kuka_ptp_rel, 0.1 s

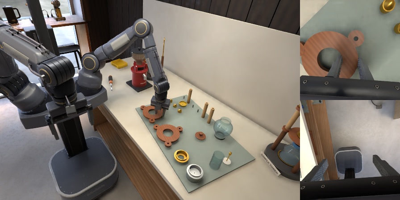R joints -33 38 -14 75 -11 76 25, 511 -57 318, 0 0 -100, 0 -100 0, 110. L joints 43 41 8 101 -52 38 130, 378 464 36, -8 11 -99, 83 56 -1, 37. Torso joints 578. Base. Camera 1010 -125 781, -63 50 -60, 60 80 4

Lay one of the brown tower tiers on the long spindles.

R: PTP_REL {A1 0.00, A2 -0.05, A3 0.00, A4 0.07, A5 -0.01, A6 -0.03, A7 0.00}
L: PTP_REL {A1 0.02, A2 -1.18, A3 0.41, A4 0.36, A5 0.74, A6 0.78, A7 -0.65}
L: GRIP(0.0)
